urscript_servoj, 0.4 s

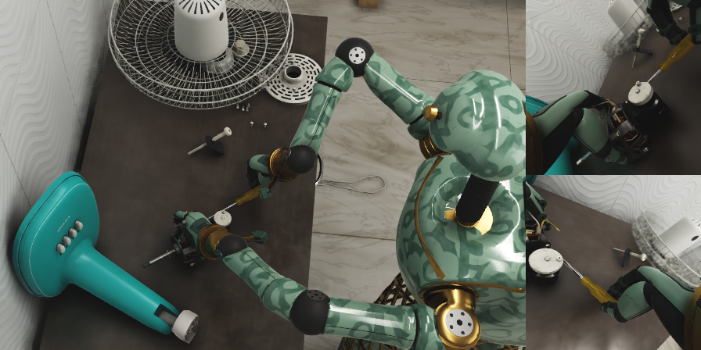R joints 118 33 51 116 73 73 -45, 417 -162 51, 1 19 -98, 64 -75 -14, 9, tips 13 29 103, 17 50 106, 5 50 105. L joints 101 5 54 64 106 19 -169, 531 -41 49, 15 -9 -98, -68 72 -17, 70, tips 0 0 103, 17 -85 105, 2 -81 105. Torso joints 569. Camera 373 714 1615, 2 -50 -86, -100 -9 3
servoj([2.0549, 0.5845, 0.8882, 2.0171, 1.2721, 1.2734, -0.7795]) # right
rq_move(227) # right
set_thumb([0.013, 0.029, 0.103]) # right
set_index([0.017, 0.050, 0.106]) # right
set_middle([0.005, 0.050, 0.105]) # right
servoj([1.7612, 0.0952, 0.9480, 1.1116, 1.8441, 0.3270, -2.9567]) # left
rq_move(32) # left
set_thumb([0.000, 0.000, 0.103]) # left
set_index([0.017, -0.085, 0.105]) # left
set_middle([0.002, -0.081, 0.105]) # left
set_torso([0.569])

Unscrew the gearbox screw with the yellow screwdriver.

servoj([2.0540, 0.5778, 0.8935, 2.0074, 1.2721, 1.2688, -0.7815]) # right
rq_move(253) # right
set_thumb([0.022, 0.064, 0.082]) # right
set_index([0.016, 0.020, 0.088]) # right
set_middle([0.004, 0.037, 0.098]) # right
servoj([1.7553, 0.0929, 0.9433, 1.1270, 1.8389, 0.3159, -2.9548]) # left
rq_move(78) # left
set_thumb([0.015, -0.047, 0.094]) # left
set_index([0.017, -0.054, 0.107]) # left
set_middle([0.003, -0.064, 0.104]) # left
